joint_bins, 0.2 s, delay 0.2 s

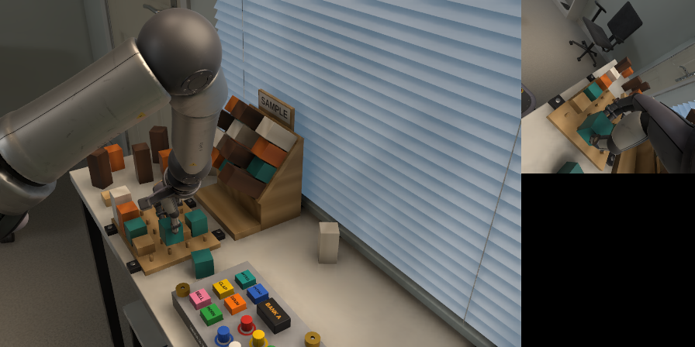R joints 128 21 27 123 23 -8 -110, 361 11 812, 1 0 -100, 3 100 0, 31, tips 13 16 104, 19 59 105, 5 59 105, -8 36 47. Torso joints 706. Base. Camera 73 -740 1390, 47 71 -51, 83 -55 0

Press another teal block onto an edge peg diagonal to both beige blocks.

126 128 128 127 127 129 128 51 128 128 128 128 128 128 128 128 128 128 128 128 128 128 128 128
